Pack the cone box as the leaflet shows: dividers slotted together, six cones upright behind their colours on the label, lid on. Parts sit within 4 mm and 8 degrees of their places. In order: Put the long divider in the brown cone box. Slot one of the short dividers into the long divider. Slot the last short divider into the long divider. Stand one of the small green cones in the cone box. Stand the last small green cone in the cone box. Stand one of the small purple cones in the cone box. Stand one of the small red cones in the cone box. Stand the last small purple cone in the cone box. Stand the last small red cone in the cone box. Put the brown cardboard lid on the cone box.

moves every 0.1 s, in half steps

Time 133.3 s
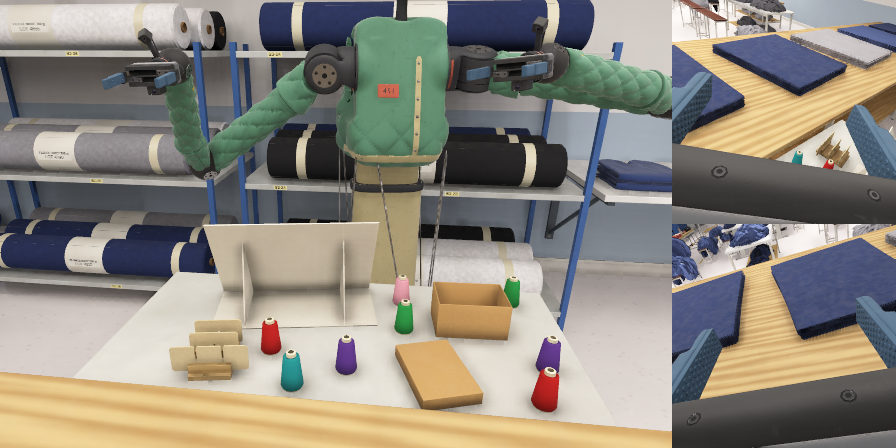C521 R389517510489515402401503511110e384593658 L578509492425507435435510576110e731528581

R534530457508488501500e498502457
R537532456508488501500e498502457
R542534453510486501500e497502454
R544536452509486503500e498500451
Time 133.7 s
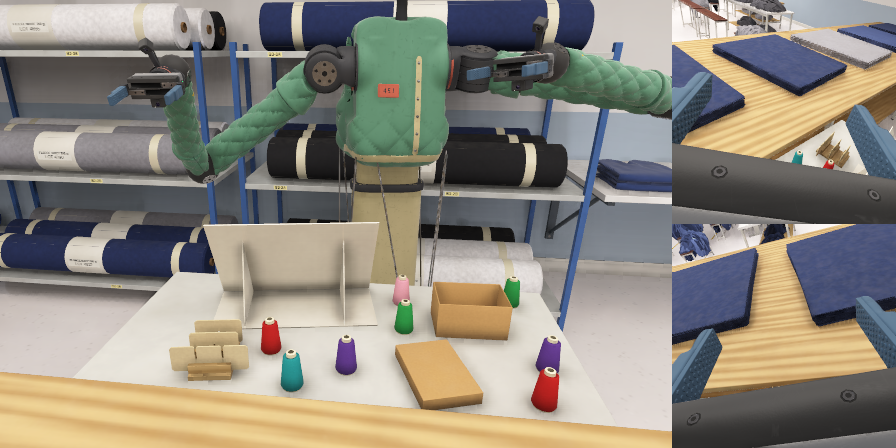C521 R397525500498522402400502502110e384594649 L578509492425507435435510576110e731528581

R549538449509484503500e500502451
R554540449511484504500e499500447
R559542446511482506500e501498443
R563542448511480506500e501498443
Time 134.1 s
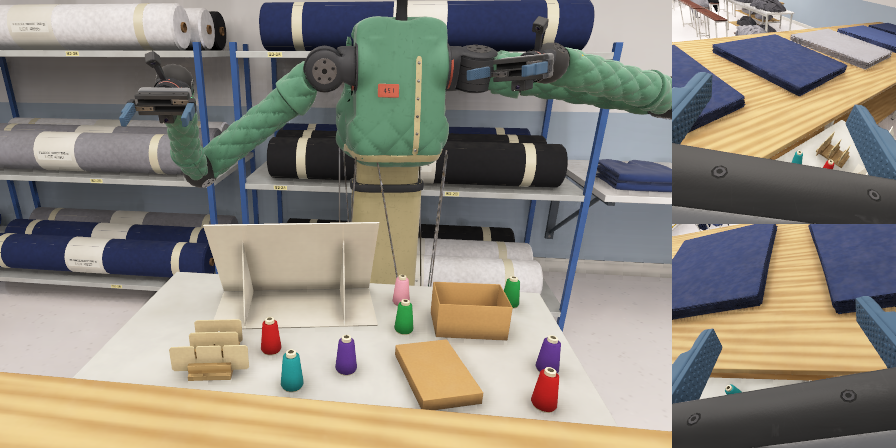C521 R409534488509530405401498490110e384595639 L578509492425507435435510576110e731528581

R568544445511480506500e500496439
R571544448512480508500e500494439
R575544450512478508500e501492437
R578544451512476508500e503490436
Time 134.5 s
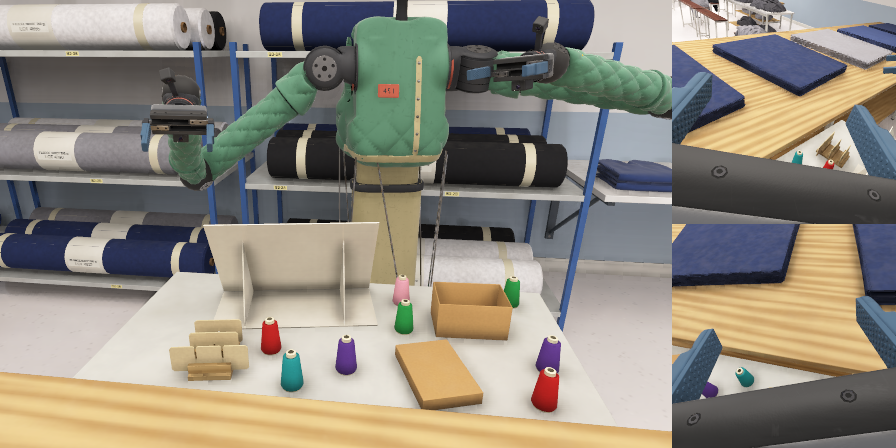C521 R424545476522539410404494474110e385594627 L578509492425507435435510576110e732528581

R577546455511478510500e503488436
R579546455511476512500e503486436
R580548458511476512500
R579548462511476512500
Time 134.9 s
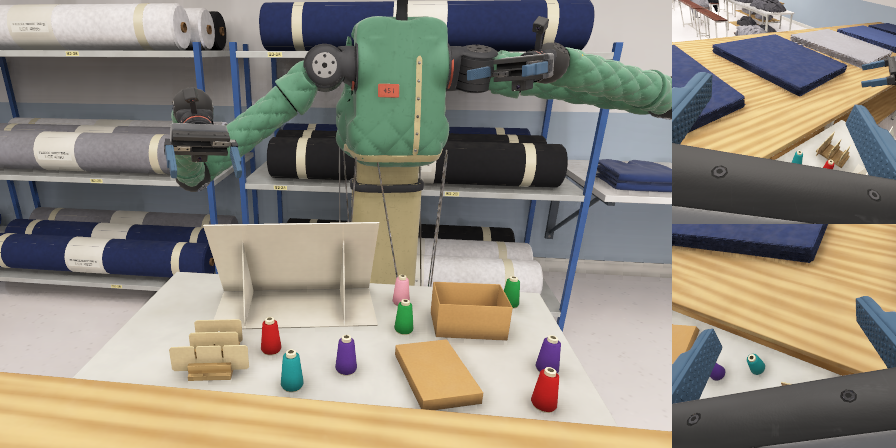C521 R440556465532548419410489458110e385591616 L578509492425507435435510576110e732528581

R580550464512474515500e505480432
R579550468512474515500e505476432
R575550473512476515500e506476434
R574552477511474517500e508476435
